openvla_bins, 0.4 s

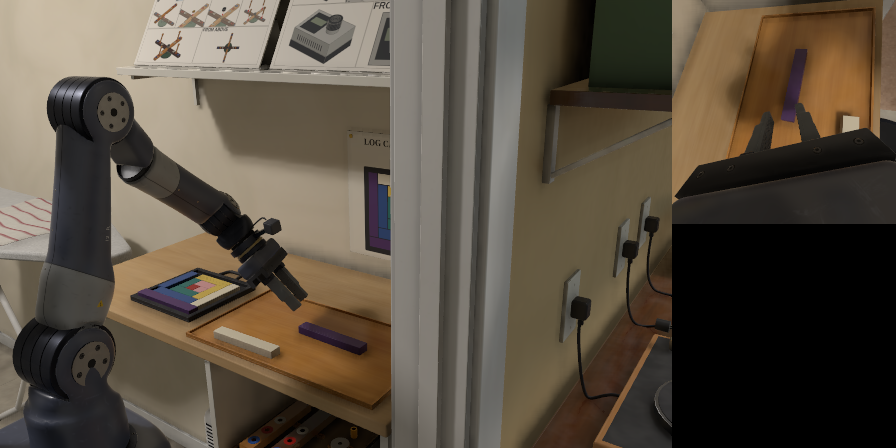R -75 145 1215, 67 74 8, -24 32 -92, 34. Base. Camera 591, -3 -95 -31

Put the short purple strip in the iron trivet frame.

186 141 88 129 182 144 79 128 128 128
